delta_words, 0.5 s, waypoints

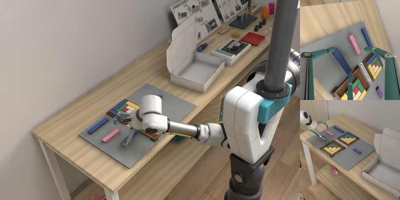R -173 1027 1042, -46 81 36, 21 -29 93, 111, tips 0 -63 199, 52 30 199, -54 32 199. Base. Camera 1094, -4 63 78, 100 6 0

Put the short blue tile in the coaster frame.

R right 51 up 13 away 109 cw 1 close 15t500503500i500500500m503497500 B500500500
